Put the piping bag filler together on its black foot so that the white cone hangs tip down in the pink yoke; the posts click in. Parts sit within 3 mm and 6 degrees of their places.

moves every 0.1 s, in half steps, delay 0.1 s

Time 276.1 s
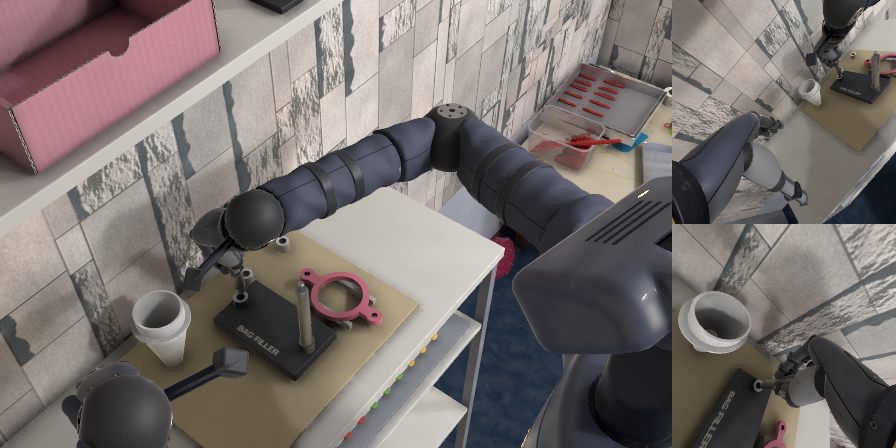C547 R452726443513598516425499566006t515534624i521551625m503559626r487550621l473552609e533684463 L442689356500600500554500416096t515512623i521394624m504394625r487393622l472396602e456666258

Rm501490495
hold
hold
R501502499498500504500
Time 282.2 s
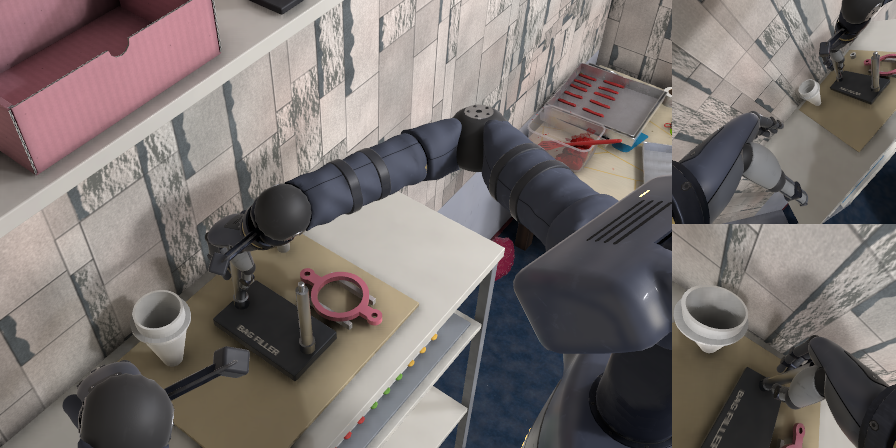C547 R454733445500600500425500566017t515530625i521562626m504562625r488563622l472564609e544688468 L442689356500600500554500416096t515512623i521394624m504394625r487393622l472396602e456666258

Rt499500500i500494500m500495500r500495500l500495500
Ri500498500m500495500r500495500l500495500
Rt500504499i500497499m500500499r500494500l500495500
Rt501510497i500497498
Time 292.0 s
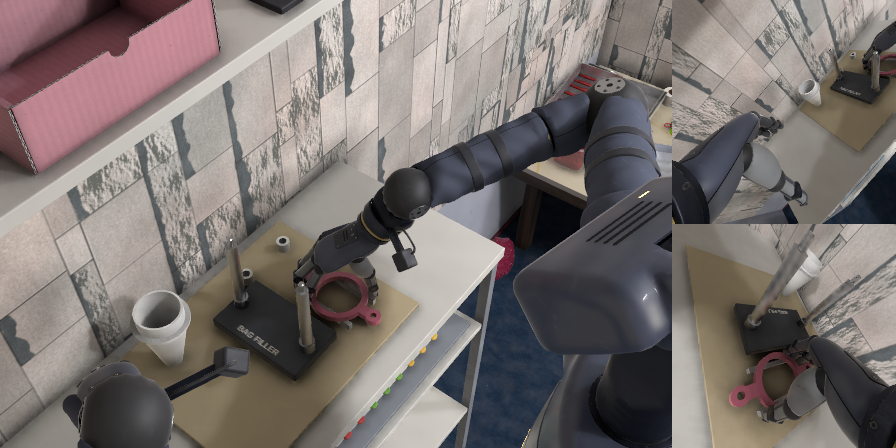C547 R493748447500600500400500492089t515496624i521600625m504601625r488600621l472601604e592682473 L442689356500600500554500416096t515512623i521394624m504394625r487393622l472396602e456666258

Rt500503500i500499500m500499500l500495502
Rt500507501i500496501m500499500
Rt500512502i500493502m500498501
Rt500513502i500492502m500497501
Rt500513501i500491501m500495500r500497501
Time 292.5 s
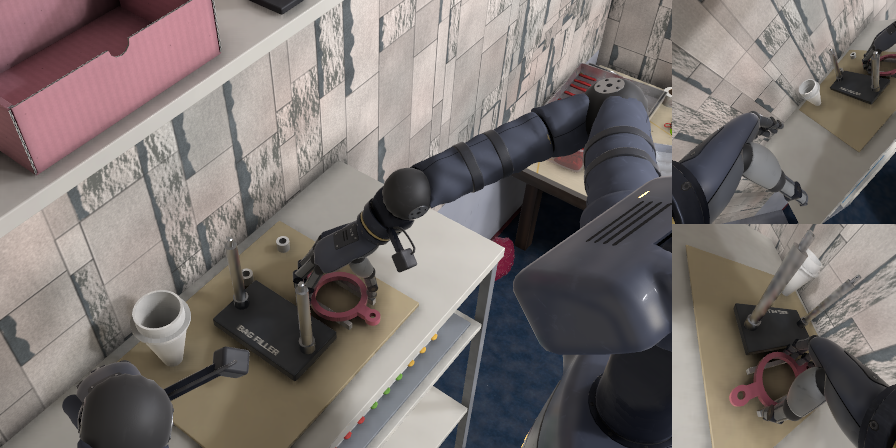C547 R493748447500600500400500492087t515498624i521600625m504601625r488595621l472595607e592682473 L442689356500600500554500416096t515512623i521394624m504394625r487393622l472396602e456666258

hold
hold
R501484501r500498500
R501464501
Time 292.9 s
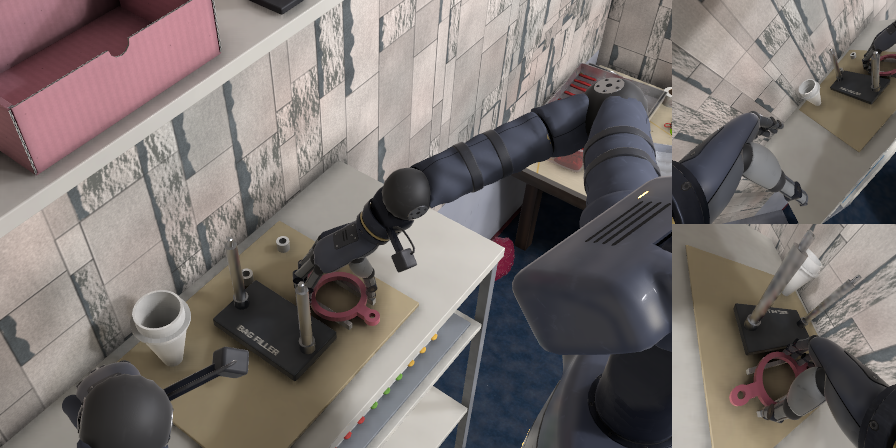C547 R493747447500600500400500492086t516498624i522599625m504600625r488595622l472595607e592682473 L442689356500600500554500416096t515512623i521394624m504394625r487393622l472396602e456666258

R501444499
R500428497
R499412499
R500402500
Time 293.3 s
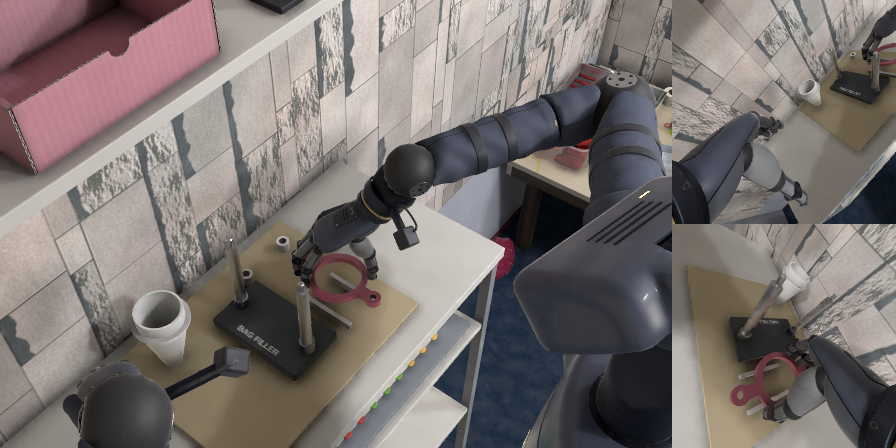C547 R493735447500600500400500492086t516498624i522599625m504600625r488595622l472595607e593679473 L442689356500600500554500416096t515512623i521394624m504394625r487393622l472396602e456666258

R500396500
R499396499e490484504
R488402492e471486507
R471414486e449492509 Le501498499
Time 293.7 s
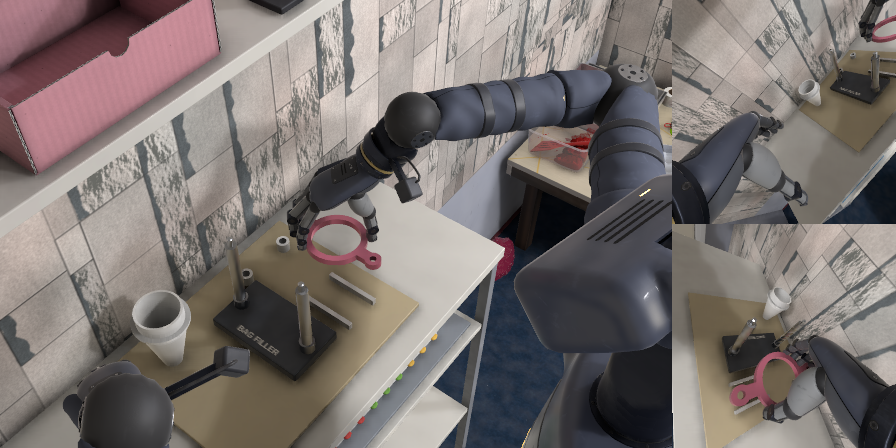C547 R492710447500600500400500492086t516498624i522599625m504600625r488595622l472595607e591675473 L442689356500600500554501416096t515512623i521394624m504394625r487393622l472396602e456666258

R443452471
R421488459
R413510455
R420514457
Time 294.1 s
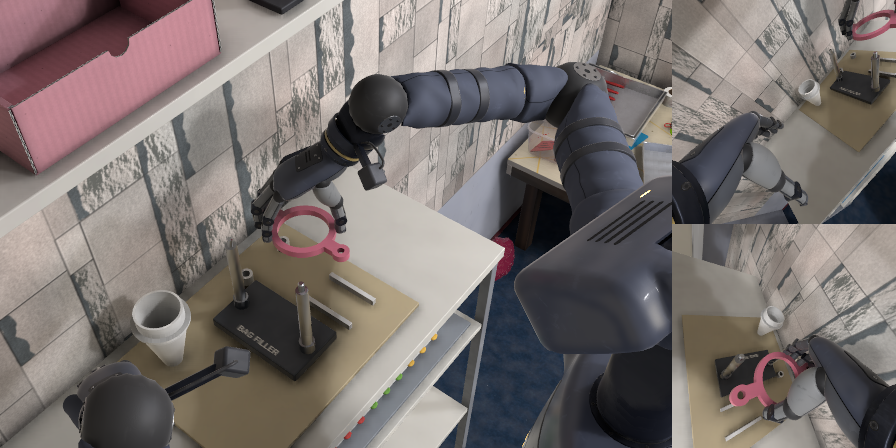C547 R477704439500600500400500492086t516498624i522599625m504600625r488595622l472595607e571677475 L442689356500600500554500416096t515512623i521394624m504394625r487393622l472396602e456666258

R442512466
R463508477
R482504489
hold
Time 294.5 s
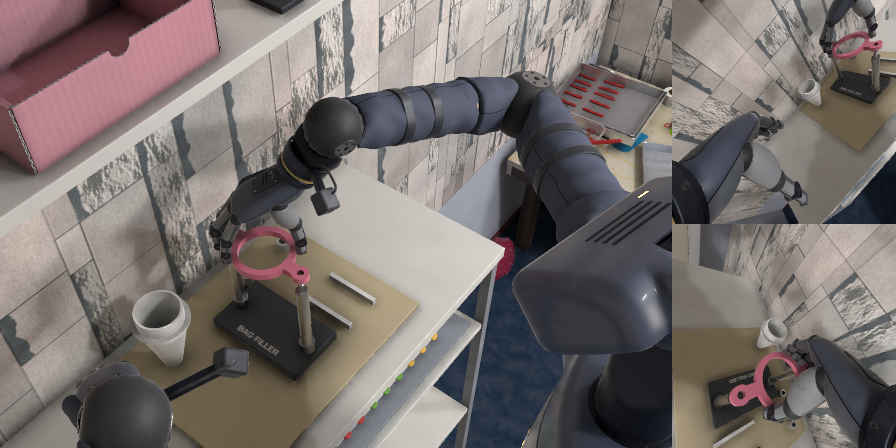C547 R468706434501600500400500492086t516498624i522599625m504600625r488595622l472595607e560679474 L442689356500600500554501416096t515512623i521394624m504394625r487393622l472396602e456666258

hold
hold
R503508500503498500500
R504516499504496502500
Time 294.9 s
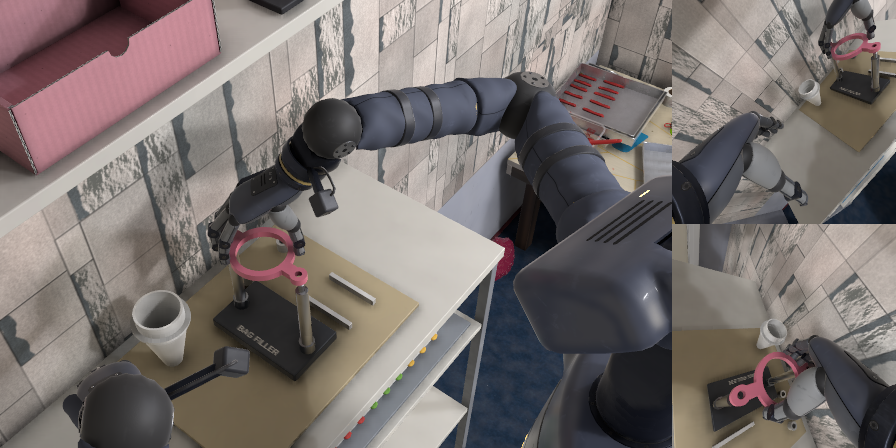C547 R468707434500600500400500492086t516498624i522599625m504600625r488595622l472595607e560679474 L442689356500600500554500416096t515512623i521394624m504394625r487393622l472396602e456666258

R503520500503498500500t499513501i498492502m501497501
R501520499
R500520500
R500518500
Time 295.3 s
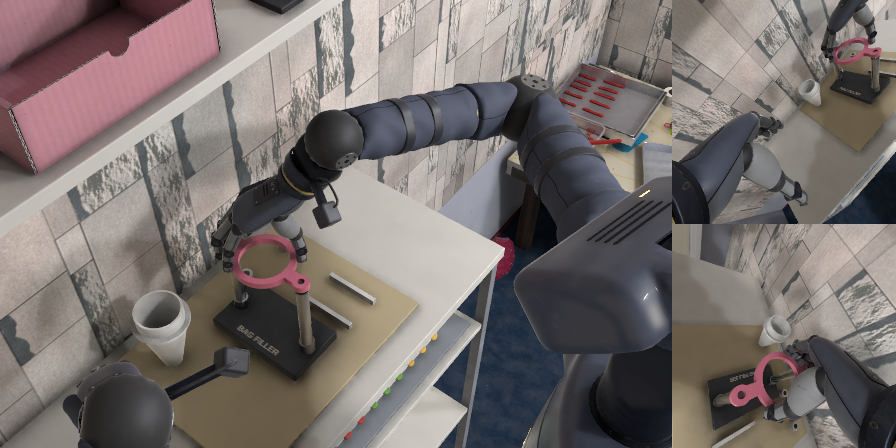C547 R468712434500600502400500491086t515498624i521599625m504600626r488595622l472595607e561680474 L442689356500600500554500416096t515512623i521394624m504394625r487393622l472396602e456666258

R500512500
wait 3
R500502500t500506501i500496501m500498500r500499500
Rt500501500i500501500m500500501r500501500
R500500500t500499500i500502500m500502500r500502500l500502500
Rt500497500i500503500m500503500r500503500
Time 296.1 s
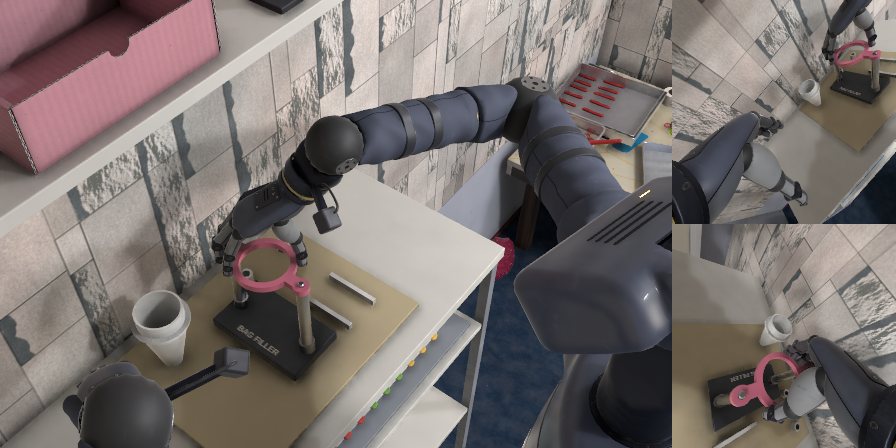C547 R468713434500600502400500491089t515497624i521600625m504601626r488595622l472595607e561681474 L442689356500600500554501416096t515512623i521394624m504394625r487393622l472396602e456666258

Rt500496500i500503499m500504499r500504500l500504499
R500498500t500493499i500503499m500504500r500508500l500505497
R500480500t500495499i500501500m500501500r500507500l500508495
R496462498l500506497
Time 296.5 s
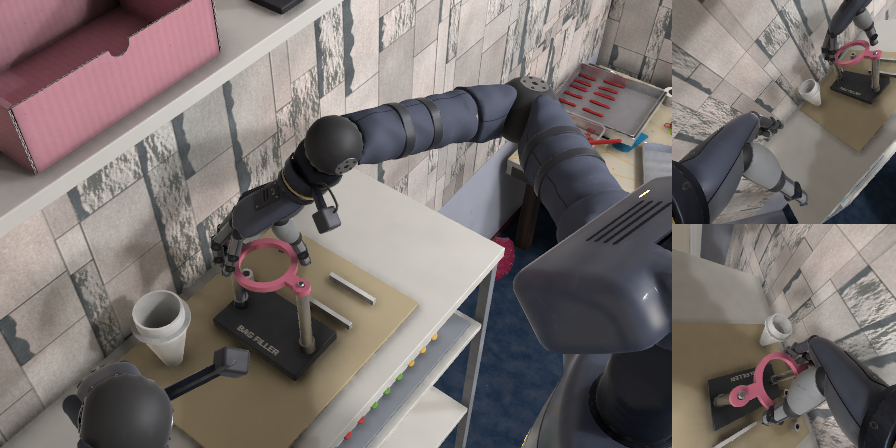C547 R468711434500600502400500491096t515490623i521602625m504605626r488603622l472599605e560680474 L442689356500600500554500416096t515512623i521394624m504394625r487393622l472396602e456666258

R479454492500506500500t500499500e468478494
R459458488500516500500l499502499
R444476484500526500500
R436494480500534500500
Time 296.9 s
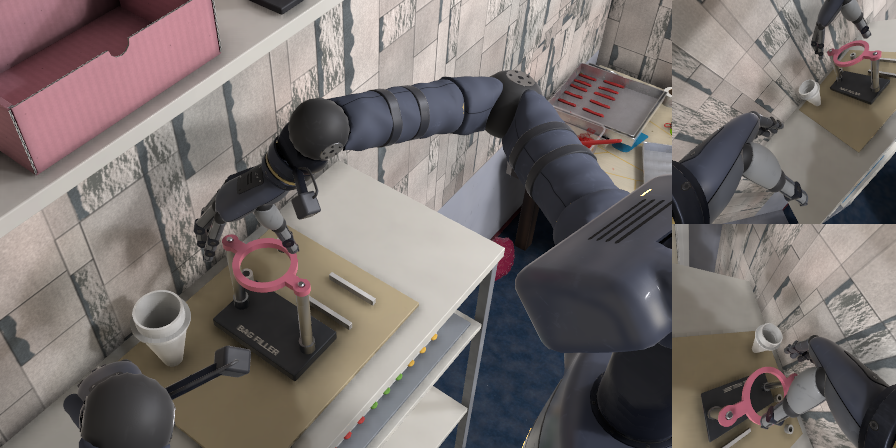C547 R462703432500600502400500499096t515489623i521604625m504604626r488605622l472604602e554677473 L442689356499600500554501416096t515512623i521394624m504394625r487393622l472396602e456665258

R426502479499536501500
R422504477500536503500l500499500
R420508476501538501500
R423508476501538501500
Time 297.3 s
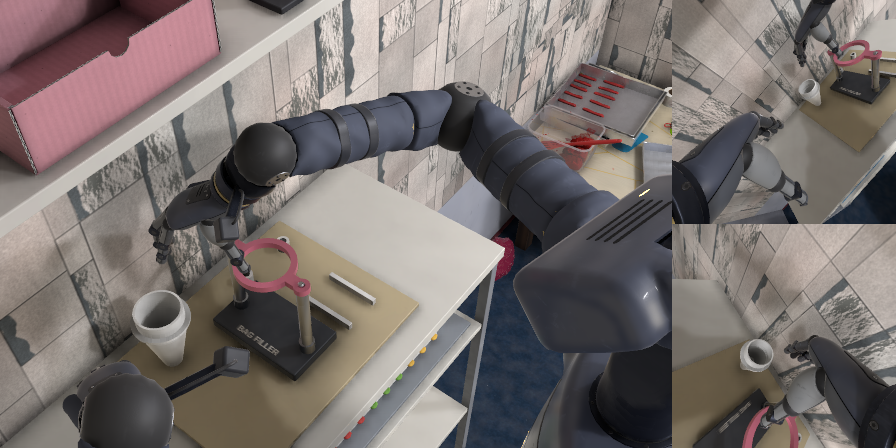C547 R443704427500600501405500530096t515489623i521604625m504604626r488605622l472603603e532676463 L442689356500600500554500416096t515512623i521394624m504394625r487393622l472396602e456665258

R433512480499538501500e431492452
R445520485499538501500
R462540489501536501500
R473558492501532501500
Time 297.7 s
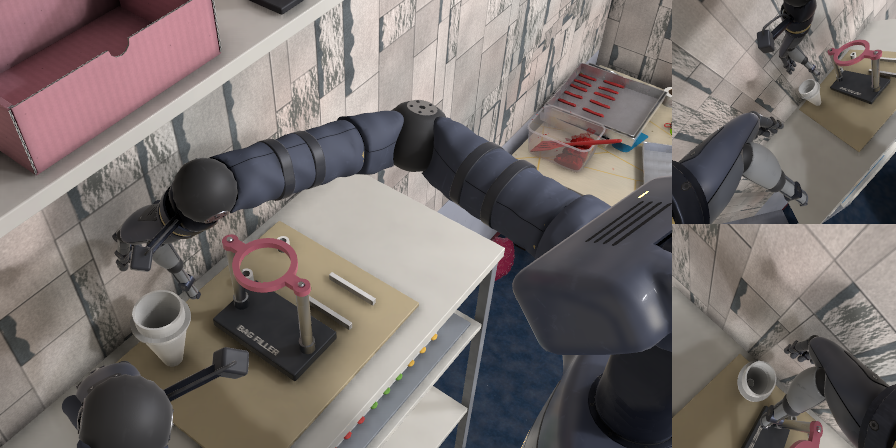C547 R431709423501600500417500555096t515489623i521604625m504604626r488605622l472603603e518676453 L442689356500600500554500416096t515512623i521394624m504394625r487393622l472396602e456666258

R486554497500524503500
R497538500500516500500
R501518501500508500500
hold
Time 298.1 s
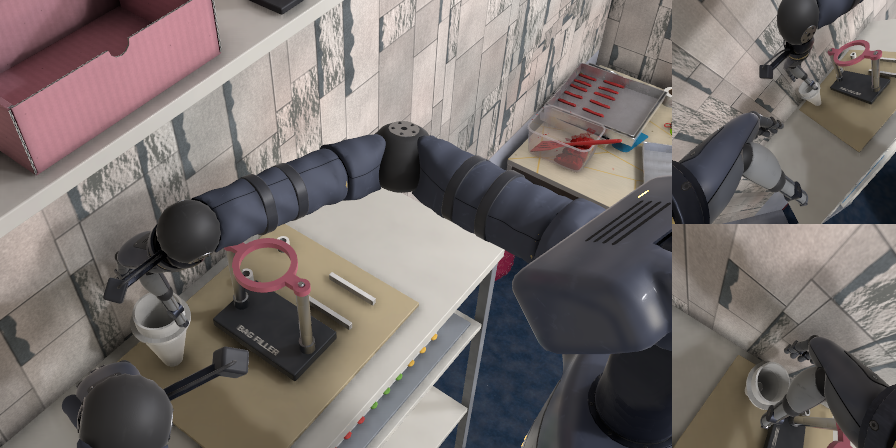C547 R429718423500600500425500566096t515489623i521604625m504604626r488605622l472603603e516680450 L442689356500600500554500416096t515512623i521394624m504394625r487393622l472396602e456666258

hold
R501500499500500500500
R500502500t500507501i500494501m500496500r500496500l501482506
R500514500i500493501r500495500l501479507
R500526500t500507501m500496500r500495500l501482505
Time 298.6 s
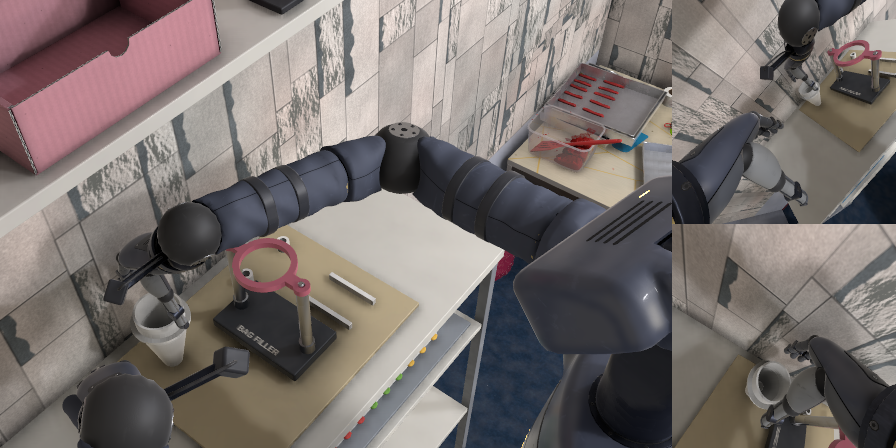C547 R429718423500600500425500566096t515491624i521603625m504603626r488604622l472599604e516681450 L442689356500600500554500416096t515512623i521394624m504394625r487393622l472396602e456666258

R501530499t500504500i500496500m500496500r500495500l500490501
R500528500t500504500i500496500m500496500r500495500l500495500
R500518500m500495500r500495500l500495500e501500501
Rt500504500i500497500m500495500r500495500l500494500e503494503
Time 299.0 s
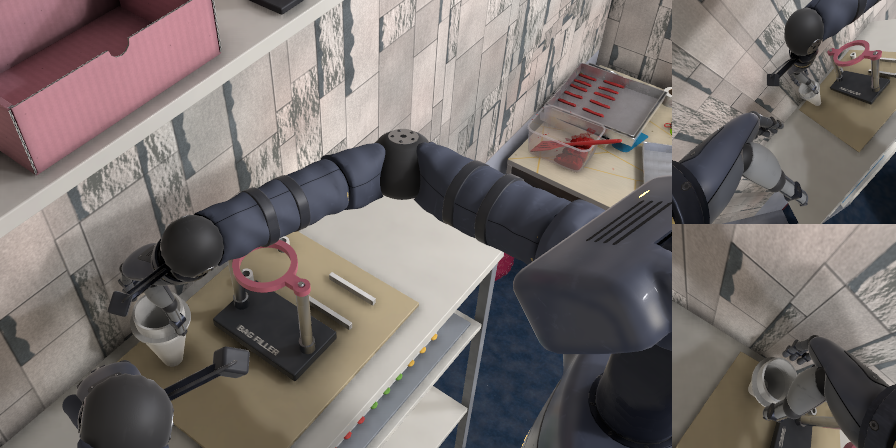C547 R429725423500600500425500566081t515499625i521594626m504597625r488596622l472579609e516683450 L442689356500600500554500416096t515512623i521394624m504394625r487393622l472396602e456666258

Rt500504500i500497500m500495500r500495500
Ri500497500m500495500r500495500l500495500
Rt500503500i500497500m500495500r500495500l500495500
Rt500504500i500497500m500495500r500495500l500495500
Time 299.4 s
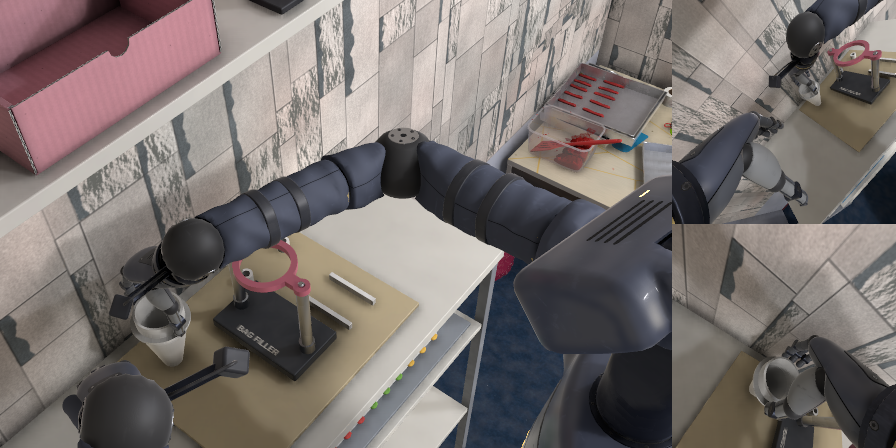C547 R429725423500600500425500566072t515504625i521591626m504591625r488590622l472572609e516683450 L442689356500600500554501416096t515512623i521394624m504394625r487393622l472396602e456666258

Ri500497500m500495500r500495500l500495500
Rt500504500i500497500m500495500r500495500l500495500
Rt500499500i500496500m500501500r500495500l500495500
Ri500501500m500501500r500495500l500495500
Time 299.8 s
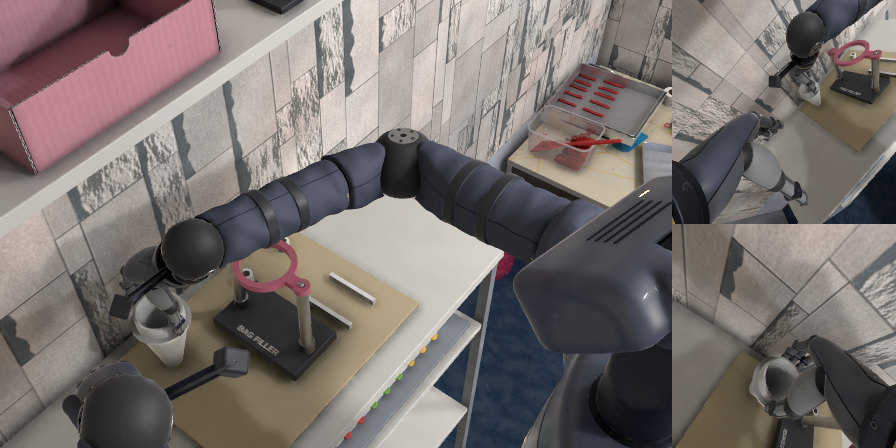C547 R429725423500600500425500566067t515506625i521588626m504587626r488584622l472566609e516683450 L442689356500600500554500416096t515512623i521394624m504394625r487393622l472396602e456666258

Rt500504500i501500500m500499500r499500500l500520500
Rt500510500i500498500m500497500
Rt500513500i500495500m500496500r500502500
Rt500511500i500494500m500495499
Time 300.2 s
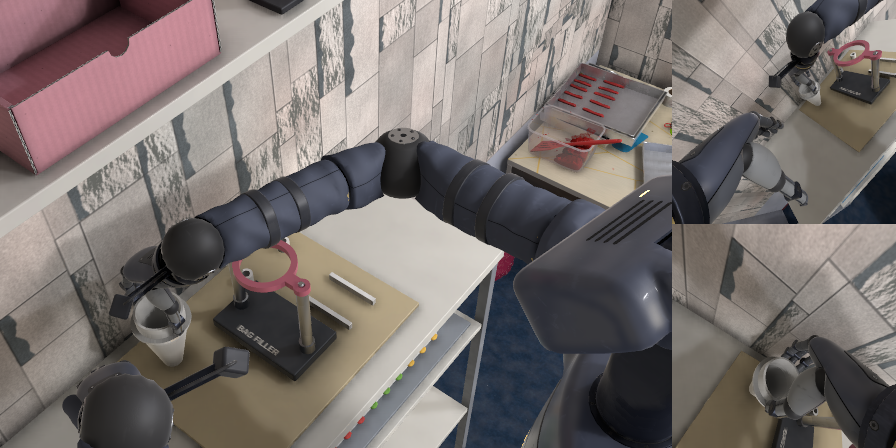C547 R429725423500600500425500566066t515507625i521588626m504588626r487582622l472582610e516683450 L442689356500600500554500416096t515512623i521394624m504394625r487393622l472396602e456666258

R500496500t500511500i500493500m500494499r500499500l501500500
R500480500l500499500
R500458500
R501434499
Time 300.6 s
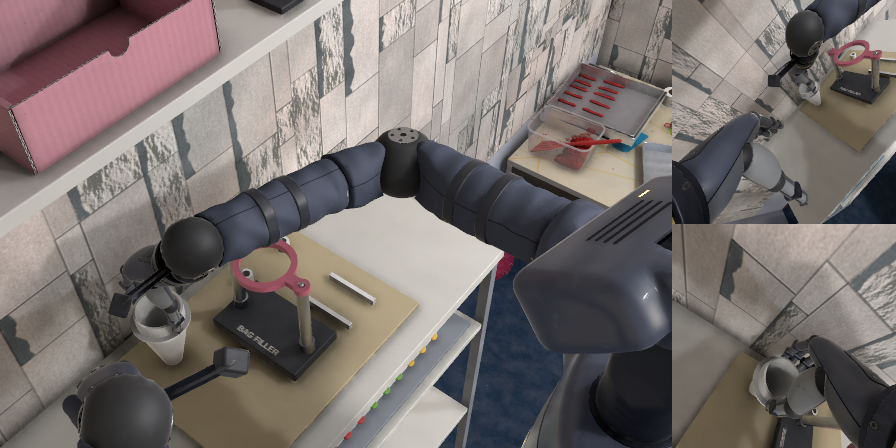C547 R429722423500600500425500566065t515507625i521587626m504587625r487582622l473584609e516681450 L442689356500600500554500416096t515512623i521394624m504394625r487393622l472396602e456666258

R504416499
R513412496
R529414493
R551418488e518458516
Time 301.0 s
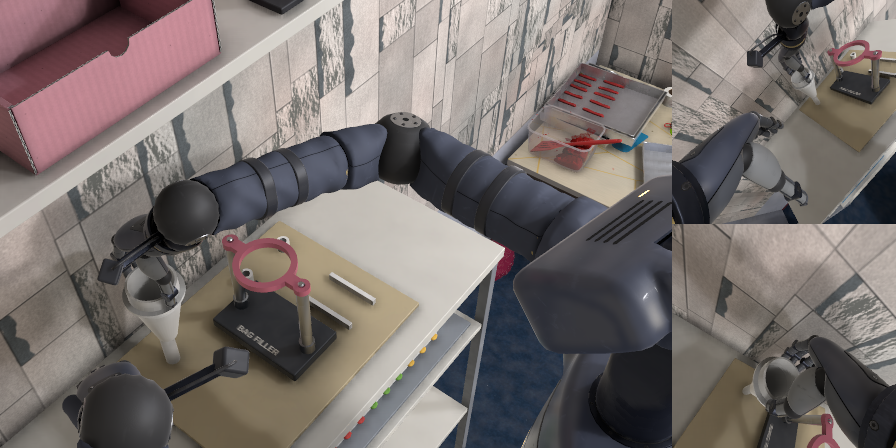C547 R431704422500600500425500566065t515507625i521587626m504587625r487582622l472584609e516673451 L442689356500600500554500416096t515512623i521394624m504394625r487393622l472396602e456666258

R570422482e526458522
R579426479e527452521
R580428483e540428523
R582436503e561418531
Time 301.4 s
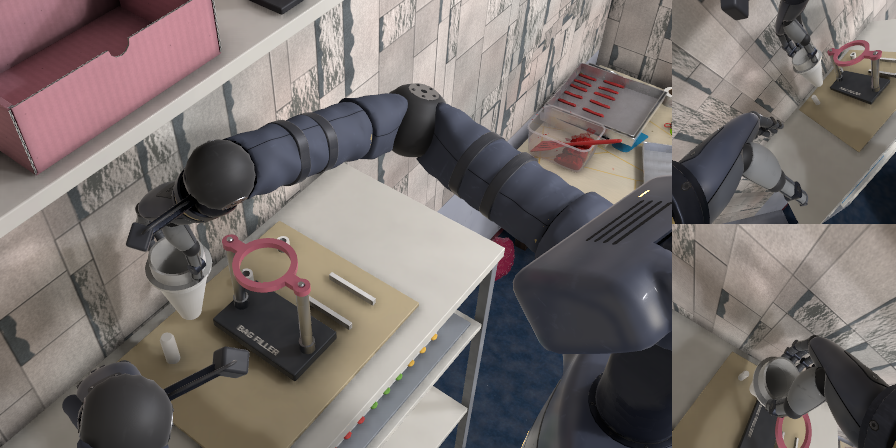C547 R446688418499600500425499566065t515507625i521587626m504587625r487582622l472584609e523661456 L442689356500600500554501416096t515512623i521394624m504394625r487393622l472396602e456665258

R582452527e573442538
R573474555e576482544
R559496573e576506544
R541506565
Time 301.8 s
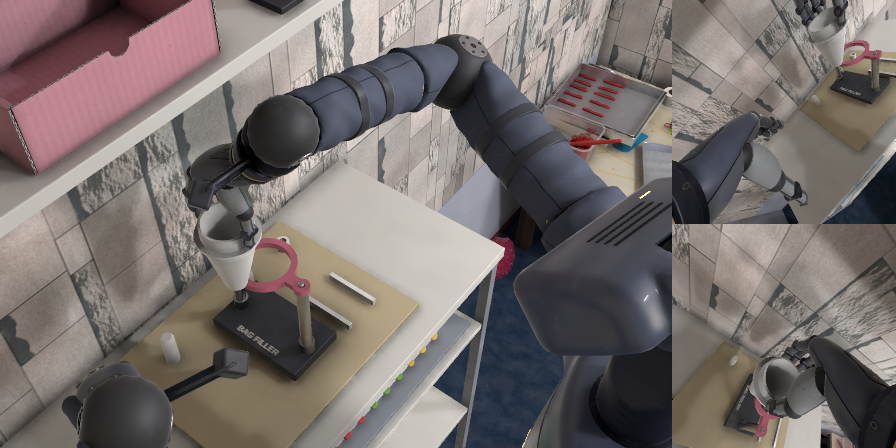C547 R461679424499600500425499566065t515507625i521587626m504587625r487582622l472584609e535654462 L442689356500600501554501416096t515512623i521394624m504394625r487393622l472396602e456666258

R525504542
R512502516
R503500503
hold
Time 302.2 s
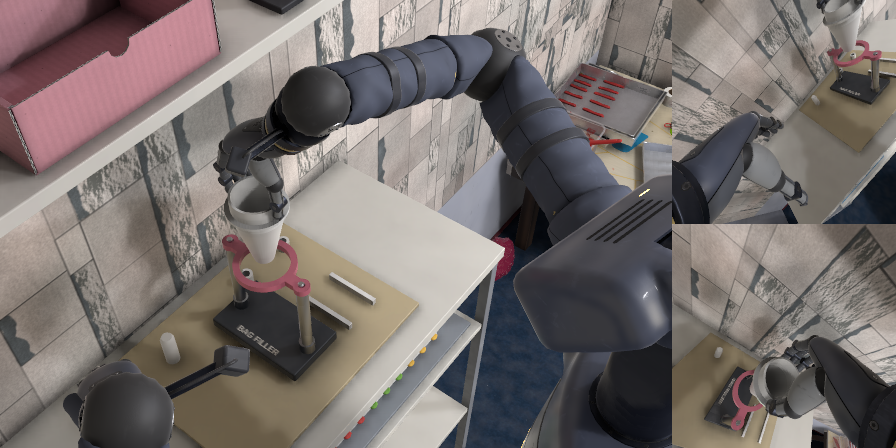C547 R468680434500600500425500566065t515507625i521587626m504587625r487582622l472584609e545657468 L442689356500600500554500416096t515512623i521394624m504394625r487393622l472396602e456666258

hold
R501518501
R501540501
R499564501499500499500
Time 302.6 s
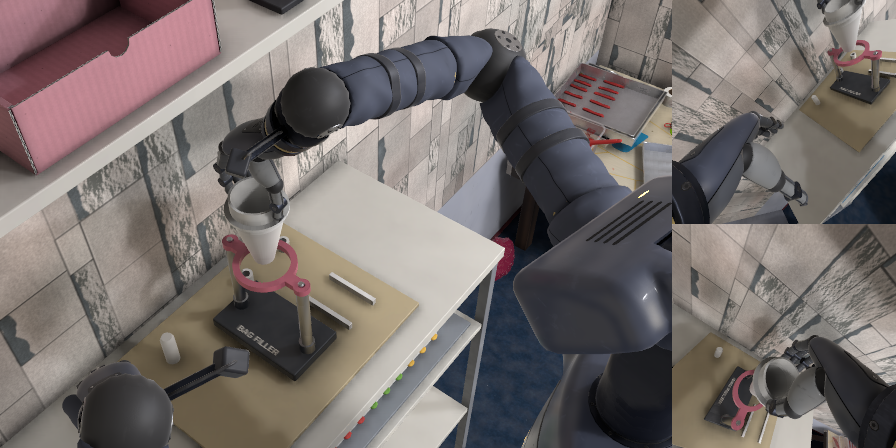C547 R468681434500600500425500566065t515507625i521587626m504587625r487582622l472584609e545657468 L442689356500600500554500416096t515512623i521394624m504394625r487393622l472396602e456666258

R497578503497500500500
R499580501
R500570500e508524506
R500550500
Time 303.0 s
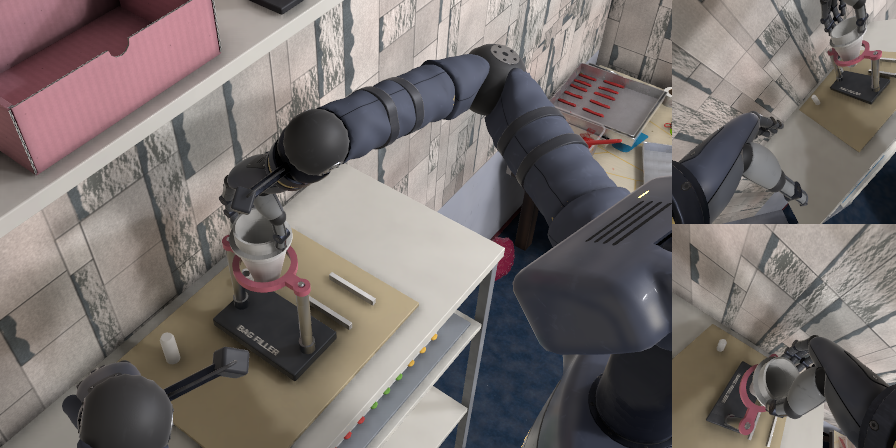C547 R467699434500600499425501566065t515507625i521587626m504587625r487582622l472584609e547666470 L442689356500600500554500416096t515512623i521394624m504394625r487393622l472396602e456666258

R501532499
R501526499
R500524500
hold
